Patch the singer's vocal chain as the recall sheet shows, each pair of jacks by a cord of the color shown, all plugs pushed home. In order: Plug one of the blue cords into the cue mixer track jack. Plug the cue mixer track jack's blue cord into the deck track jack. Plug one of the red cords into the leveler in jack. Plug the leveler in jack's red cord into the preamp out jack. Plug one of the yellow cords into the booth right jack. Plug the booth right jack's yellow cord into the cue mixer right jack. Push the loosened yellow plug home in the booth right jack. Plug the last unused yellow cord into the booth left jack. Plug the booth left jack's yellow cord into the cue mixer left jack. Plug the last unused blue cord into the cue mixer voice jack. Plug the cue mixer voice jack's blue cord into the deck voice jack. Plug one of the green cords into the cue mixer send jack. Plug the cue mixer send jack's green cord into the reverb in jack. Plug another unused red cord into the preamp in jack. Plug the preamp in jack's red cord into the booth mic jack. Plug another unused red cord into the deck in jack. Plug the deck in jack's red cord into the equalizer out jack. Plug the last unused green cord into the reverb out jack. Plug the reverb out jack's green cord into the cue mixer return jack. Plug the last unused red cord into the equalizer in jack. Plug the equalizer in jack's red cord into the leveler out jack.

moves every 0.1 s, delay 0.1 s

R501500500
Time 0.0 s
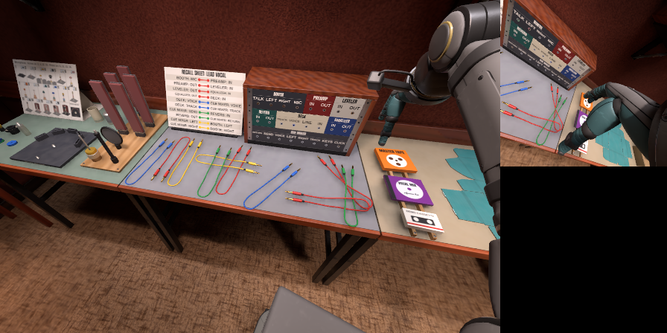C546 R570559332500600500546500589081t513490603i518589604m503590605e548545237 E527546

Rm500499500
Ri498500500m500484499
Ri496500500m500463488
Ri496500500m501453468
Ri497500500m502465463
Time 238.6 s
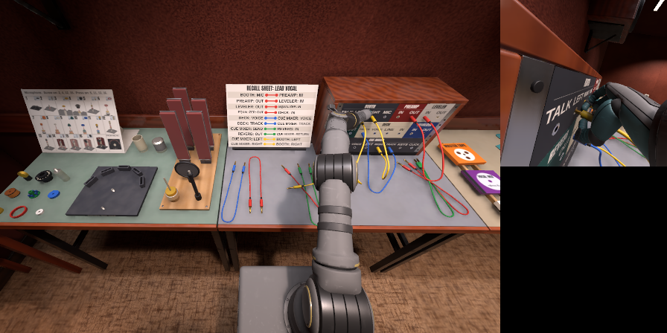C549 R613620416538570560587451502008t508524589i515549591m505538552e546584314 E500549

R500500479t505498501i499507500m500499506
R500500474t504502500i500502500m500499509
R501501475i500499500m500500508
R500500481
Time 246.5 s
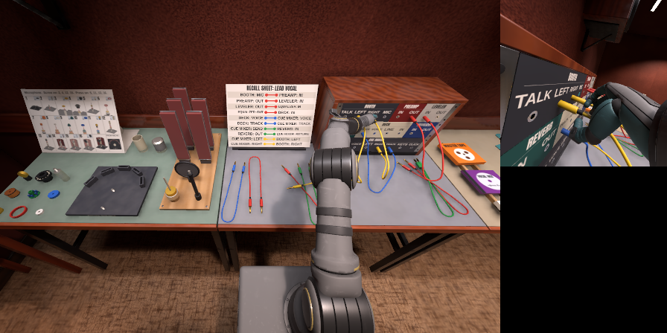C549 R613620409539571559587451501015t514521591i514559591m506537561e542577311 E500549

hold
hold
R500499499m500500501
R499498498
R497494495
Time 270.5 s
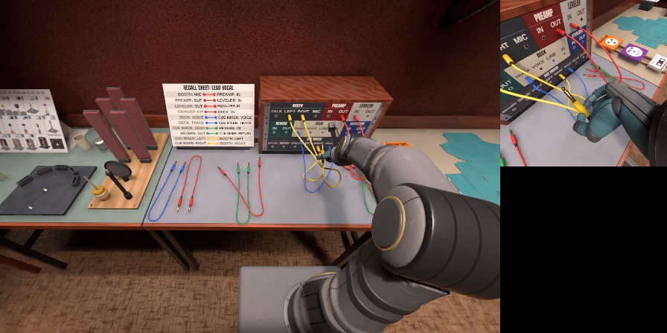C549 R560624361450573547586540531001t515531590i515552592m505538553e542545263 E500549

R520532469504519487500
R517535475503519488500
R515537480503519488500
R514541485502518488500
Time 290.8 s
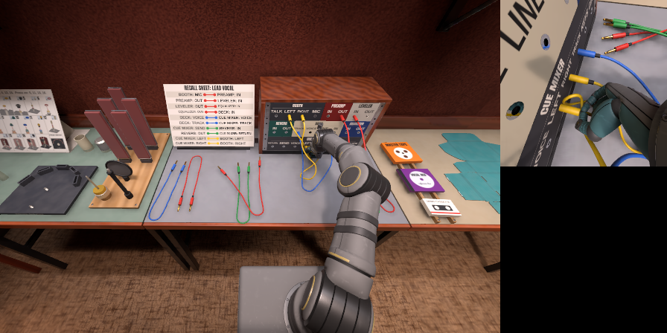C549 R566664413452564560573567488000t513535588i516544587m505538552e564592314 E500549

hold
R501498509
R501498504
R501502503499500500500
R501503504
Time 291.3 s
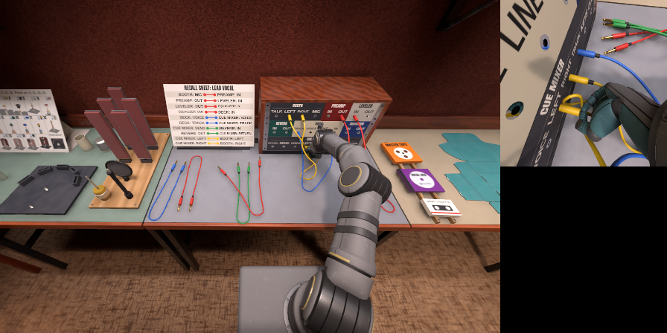C549 R566664413452564561574567488000t513535588i516544588m505538552e565591313 E500549

hold
hold
Ri502490495
Rt503511494i501492496m500500501
Rt502503499i500499500m500498503
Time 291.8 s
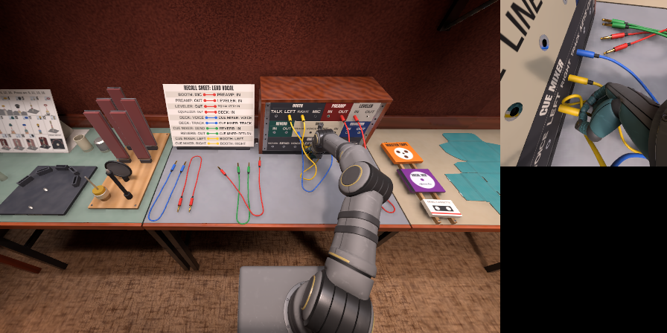C549 R566664412453564560574566487000t513535588i516543588m505538552e564591312 E500549

Rt501492502i498510503m500499507
Rt501487502i498515503m500501507
Rt501486502i497517504m500500506
Rt503487503i498513503m500500504
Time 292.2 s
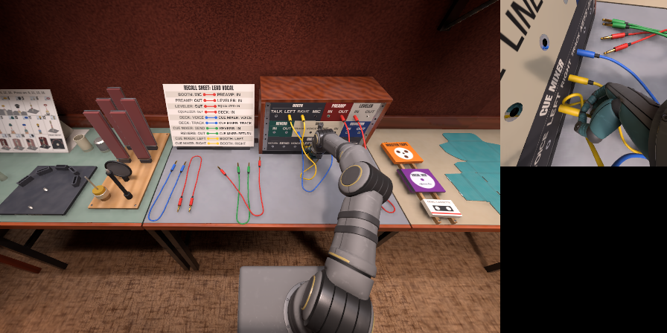C549 R566665412453564560574566487000t512530588i516549589m506537559e564591312 E500549

Rt503488504i498510502
Rt505488504
Rt503495503i500499500
Rt503502501i501493498m500500498
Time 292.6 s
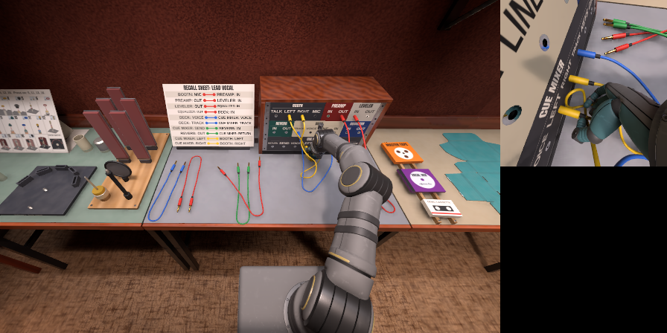C549 R566665412452564560574566487013t511523588i514560591m506536562e564591312 E500549

Rt501512496i502487495m500500497
Rt501515494i502487494
R501500500t501509497i501493498m500500497
R503498497t501505499i500500502
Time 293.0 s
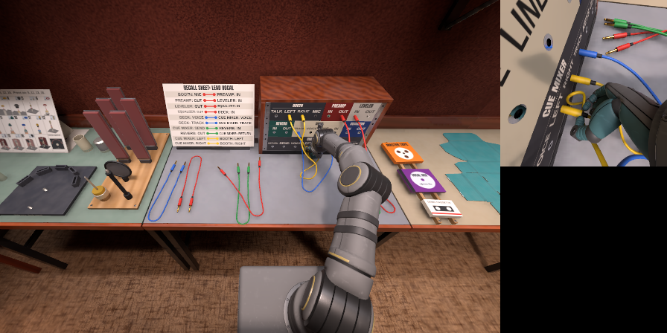C549 R566665412452564560574567487005t514525589i516548587m505537560e564592312 E500549

R505495494t501502500i499503503
R508490490t501499501i499505504m500500497
R512481486t500500501i499503503m500500498
R515470483t500499501i499505502m500500502
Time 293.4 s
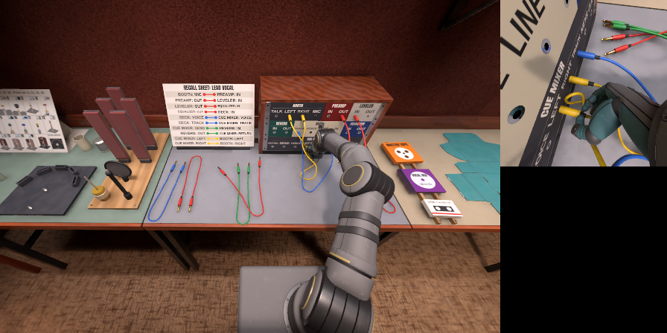C549 R567663411452564560574566487005t515526590i515550590m506537557e565589310 E500549

R517457480t500495500i499509500m500500505
R517446480i499510500m500500503
R513439482i499505500m500500503
R510436485i499500500e504471476
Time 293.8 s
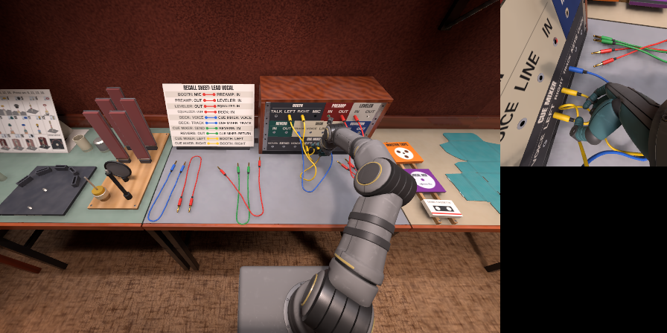C549 R572652405452564560574567487013t515522590i514558591m506537560e568580304 E500549

R508435488i500498500
R507434490
R504435487
R501439479
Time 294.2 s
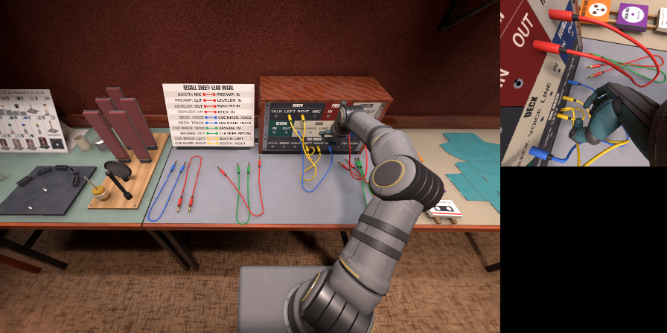C549 R575631401452564560574566487014t515521590i514558592m506537562e568571297 E500549

R499446467
R497457454
R496469448e488463450
R495479450e485469453
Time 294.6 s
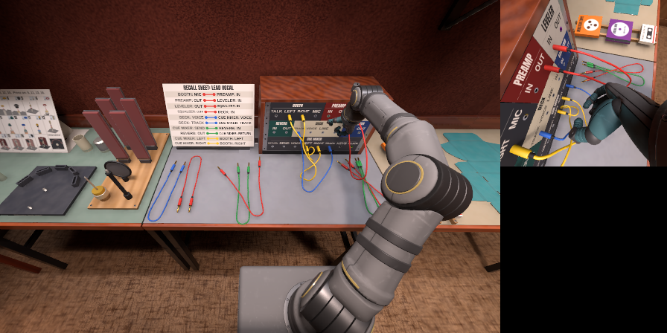C549 R575612392452564560574567487014t515521590i514558592m506537562e566560287 E500549

R496486459
R497490470
R498494481
R499497490
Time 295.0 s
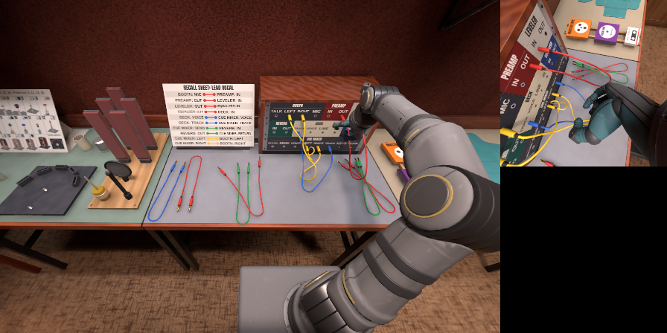C549 R574606377453564560574566487014t515521590i514558592m506537562e561551274 E500549

hold
hold
hold
R500497500
R500493500
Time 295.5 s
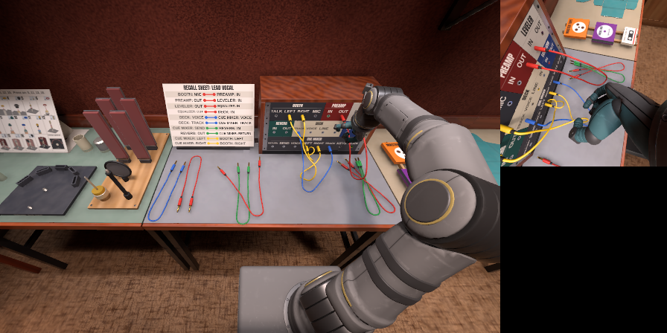C549 R573605375452564560573567487014t515521590i514558592m506537562e559550272 E500549

R500487498
R501482494
R501478482
R501477469
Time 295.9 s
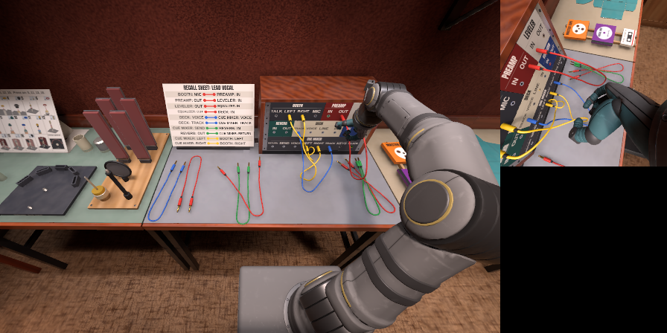C549 R573602374452564560574567487014t515521590i514558592m506537562e558550271 E500549

R500480461
R500486461
R500492469
R500495478
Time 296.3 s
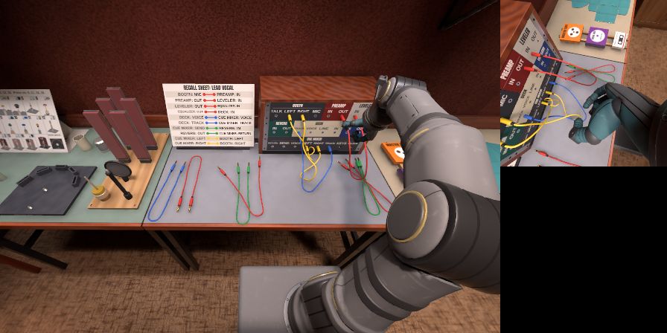C549 R574595363452564560574566487014t515521590i514558592m506537562e546545264 E500549

R500497487
hold
R501500498
hold
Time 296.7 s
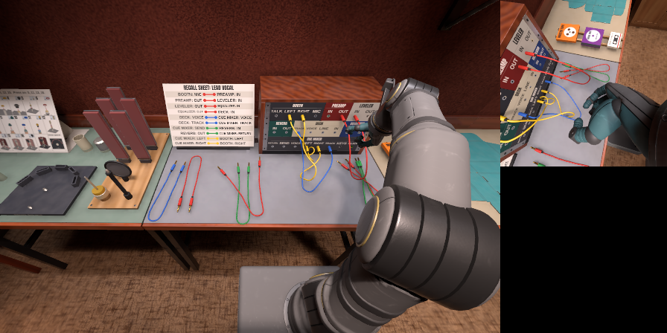C549 R573594357452564560574567487014t515521590i514558592m506537562e537544262 E500549

hold
hold
B500503500
B502511500
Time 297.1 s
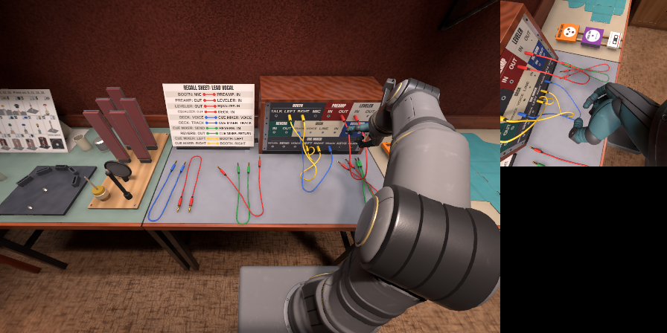C549 R573594357452564560573567487014t515521590i514558592m506537562e537544262 E500549

B506522500
B510535500
B512546500
B514555499
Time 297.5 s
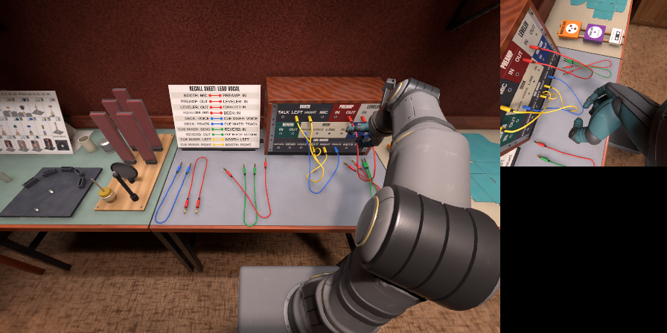C549 R573594357452564560573567487014t515521590i514558592m506537562e536545262 E500549

B516562499
B518566499
B518568500
B518568500
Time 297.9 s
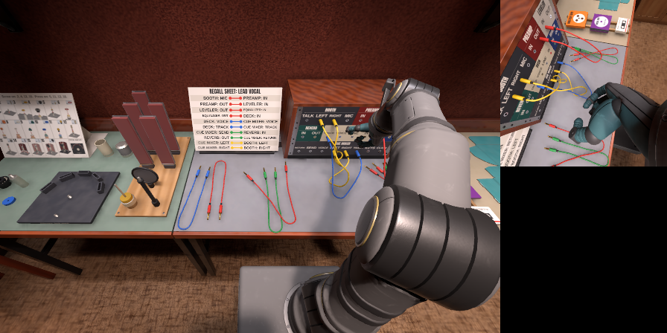C549 R573594357452564560574567487014t515521590i514558592m506537562e541544261 E500549

B517565500
B515559500
B513551500
B511542499
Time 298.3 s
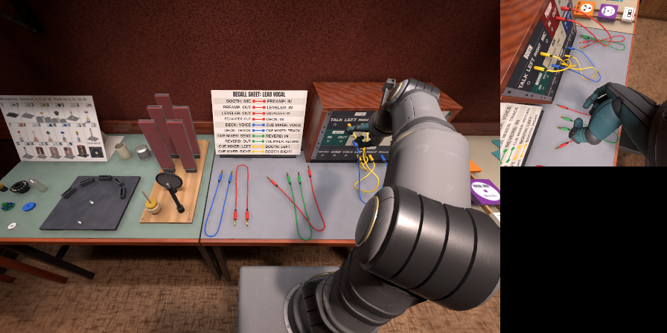C549 R574594357452564560574566487014t515521590i514558592m506537562e540544261 E500549

B508531499
B505519500
hold
hold
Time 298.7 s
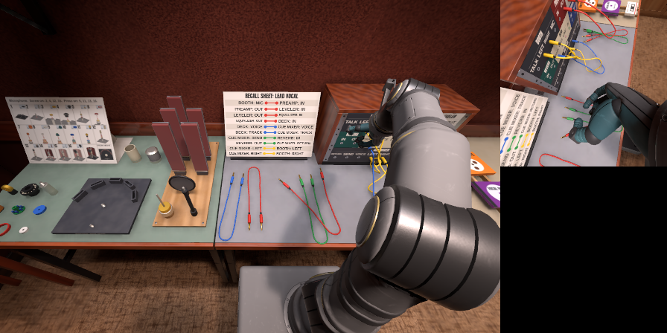C549 R574594357452564560574566487014t515521590i514558592m506537562e538544262 E500549

hold
hold
hold
hold
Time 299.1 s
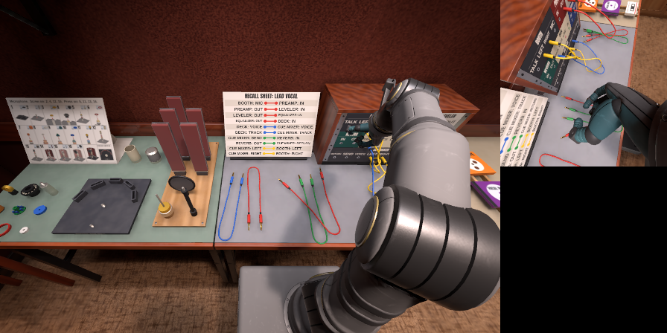C549 R573594357452564560574567487014t515521590i514558592m506537562e537544262 E500549

hold
R494502501
R486505502500500499500
R473509503499500497500
R462513504499500495500
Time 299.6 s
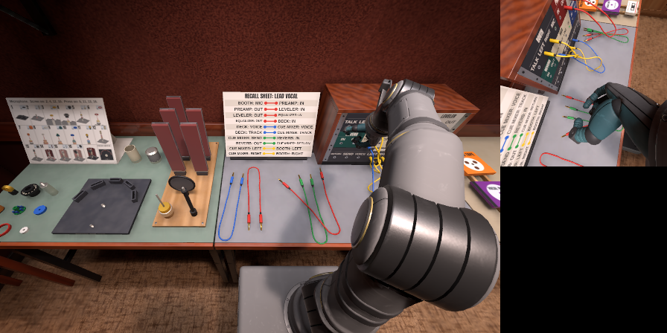C549 R571595357452564560574566487014t515521590i514558592m506537562e536544262 E500549

R450517506499499492500
R442520507499499490500
R438522507498499489500e462507495
R437524507498499488500
